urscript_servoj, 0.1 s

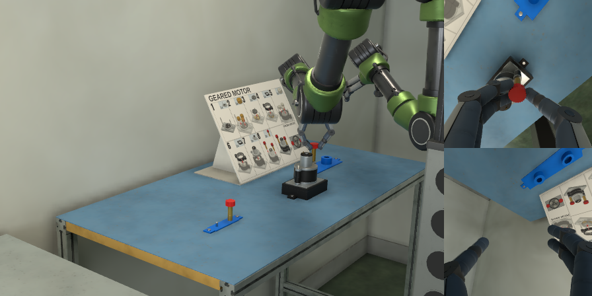R joints 25 -11 134 -51 -85 -76, 411 -500 263, 56 -47 -68, 60 80 -7, 89, tips 0 -54 145, 12 53 147, -12 53 147. L joints -47 33 68 41 -102 93, 424 -244 141, 0 0 -100, -79 -62 0, 15, tips 0 17 145, 12 -15 146, -12 -14 146. Torso joints 740. Base. Camera -541 1368 646, 61 -74 -27, -77 -64 1
servoj([0.4363, -0.1989, 2.3429, -0.8942, -1.4816, -1.3188]) # right
rq_move(74) # right
set_thumb([0.000, -0.054, 0.145]) # right
set_index([0.012, 0.053, 0.147]) # right
set_middle([-0.012, 0.053, 0.147]) # right
servoj([-0.8135, 0.5709, 1.1926, 0.7094, -1.7765, 1.6217]) # left
rq_move(225) # left
set_thumb([0.000, 0.017, 0.145]) # left
set_index([0.012, -0.015, 0.146]) # left
set_middle([-0.012, -0.014, 0.146]) # left
set_torso([0.740])
set_base([0.000, 0.000, 0.0000])

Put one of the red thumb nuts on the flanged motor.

servoj([0.4368, -0.1999, 2.3440, -0.8937, -1.4812, -1.3189]) # right
rq_move(73) # right
set_middle([-0.012, 0.054, 0.147]) # right
servoj([-0.8273, 0.6610, 1.0406, 0.6701, -1.9704, 1.2857]) # left
rq_move(254) # left
set_thumb([0.000, 0.009, 0.142]) # left
set_index([0.012, -0.008, 0.144]) # left
set_middle([-0.012, -0.008, 0.144]) # left
set_base([0.000, 0.000, -0.0004])
